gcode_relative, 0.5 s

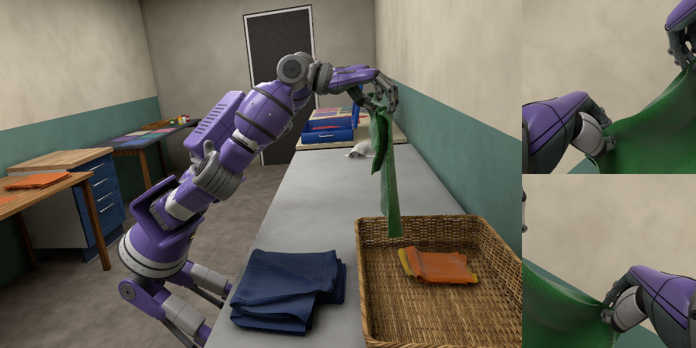R 713 -209 479, 56 8 -82, 82 3 57, 3, tips 18 43 122, 22 62 126, 4 60 125, -12 55 122. L 686 -13 481, 57 8 -82, -82 2 -57, 1, tips 15 -44 122, 21 -60 125, 4 -59 124, -12 -56 121. Base. Camera 714 -1084 608, -32 90 -28, 95 30 -12

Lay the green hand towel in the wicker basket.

T1 G91 G1 X0.0 Y0.0 Z0.0 A0.0 B0.0 C0.0 S0.0
T2 G91 G1 X0.0 Y0.0 Z0.0 A0.0 B0.0 C0.0 S0.0
M100 (base) 38.4 -75.1 -1.1
